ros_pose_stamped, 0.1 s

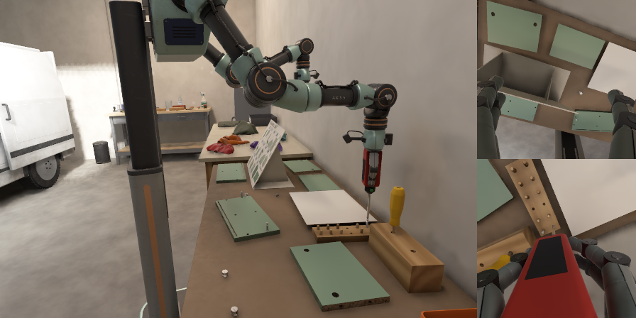R 527 -387 181, 1 3 -100, 59 80 3, 36, tips 0 -31 144, 12 20 148, -12 25 145. L 589 126 374, 0 0 -100, 0 -100 0, 126, tips 0 75 145, 12 -74 147, -12 -74 147. Base. Camera -59 -1020 458, 27 93 -25, 96 -29 -4
right_pose: {position: {x: 0.5273, y: -0.3869, z: 0.1813}, orientation: {x: 0.313, y: 0.950, z: 0.015, w: 0.003}}
right_gripper: {position: 0.0362}
right_thumb: {thumb_x: 0.0000, thumb_y: -0.0307, thumb_z: 0.1443}
right_index: {index_x: 0.0115, index_y: 0.0205, index_z: 0.1476}
right_middle: {middle_x: -0.0115, middle_y: 0.0246, middle_z: 0.1454}
left_pose: {position: {x: 0.5887, y: 0.1259, z: 0.3744}, orientation: {x: -1.000, y: 0.000, z: 0.001, w: 0.001}}
left_gripper: {position: 0.1261}
left_thumb: {thumb_x: 0.0000, thumb_y: 0.0751, thumb_z: 0.1454}
left_index: {index_x: 0.0115, index_y: -0.0741, index_z: 0.1465}
left_middle: {middle_x: -0.0115, middle_y: -0.0741, middle_z: 0.1465}
base: {forward: 0.0000, left: 0.0000, turn_left: 0.000}

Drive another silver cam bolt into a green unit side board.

right_pose: {position: {x: 0.5269, y: -0.3863, z: 0.1803}, orientation: {x: 0.313, y: 0.950, z: 0.015, w: 0.003}}
right_gripper: {position: 0.0212}
right_thumb: {thumb_x: 0.0000, thumb_y: -0.0003, thumb_z: 0.1328}
right_index: {index_x: 0.0115, index_y: -0.0108, index_z: 0.1343}
right_middle: {middle_x: -0.0115, middle_y: 0.0085, middle_z: 0.1402}
left_pose: {position: {x: 0.5883, y: 0.1262, z: 0.3745}, orientation: {x: -1.000, y: 0.000, z: 0.001, w: 0.000}}
base: {forward: 0.0000, left: -0.0001, turn_left: 0.000}
